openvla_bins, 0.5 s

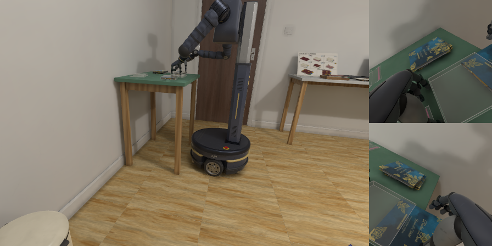R -34 -562 1961, -24 96 11, -96 -26 12, 87, tips 15 -4 125, 21 94 126, 4 102 126, -12 98 121, -28 97 106. L -80 -475 1781, 0 85 53, 96 15 -25, 44, tips 15 -7 124, 15 -87 126, 6 -44 74, -10 -40 66, -21 -39 59. Base. Camera 956, 4 -94 -34

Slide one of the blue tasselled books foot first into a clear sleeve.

117 112 178 115 152 172 206 128 128 127 128 128 128 128 124 128 128 126 128 128 127 129 128 128 128 128 128 128 116 128 128 128 128 128 128 128 128 128 128 128 128 128 128 128 128 128 128
